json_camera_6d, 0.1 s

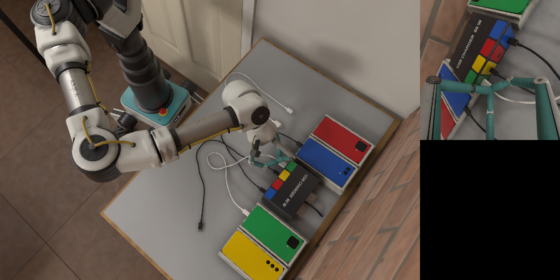R 219 78 975, 49 62 61, -60 -26 75, 0, tips 0 -1 163, 6 4 168, -6 4 168. Camera 955, -6 -36 -93
{"arm": {"position": [0.219, 0.078, 0.975], "rotation": [-0.629, 0.737, -0.248, -0.603, -0.261, 0.754], "gripper": 0.000, "thumb": [0.000, -0.001, 0.163], "index": [0.006, 0.004, 0.168], "middle": [-0.006, 0.004, 0.168]}}

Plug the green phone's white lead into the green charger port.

{"arm": {"position": [0.217, 0.076, 0.974], "rotation": [-0.627, 0.738, -0.248, -0.604, -0.260, 0.754], "gripper": 0.000, "thumb": [0.000, -0.008, 0.164], "index": [0.005, 0.002, 0.163], "middle": [-0.005, 0.003, 0.163]}}
